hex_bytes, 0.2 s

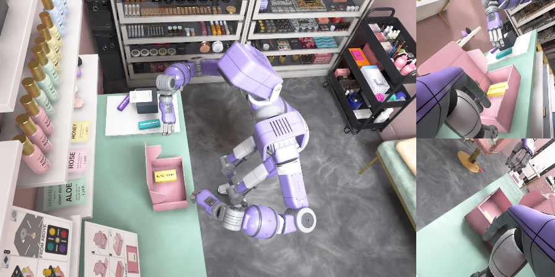R -96 1229 839, -21 97 -7, 33 0 -94, 57, tips 15 10 125, 21 82 125, 4 83 125, -13 83 122. L 78 1200 456, -18 97 18, 68 26 -69, 30, tips 15 -25 124, 21 -69 125, 4 -70 125, -13 -70 122. Base. Camera 2180, 7 84 54, 100 -8 0

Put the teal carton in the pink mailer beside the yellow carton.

79F6BB80780080080058C8017DB80080083180080082A800800824800800800800800800800AF5800800800800800800800800800800800800800800800
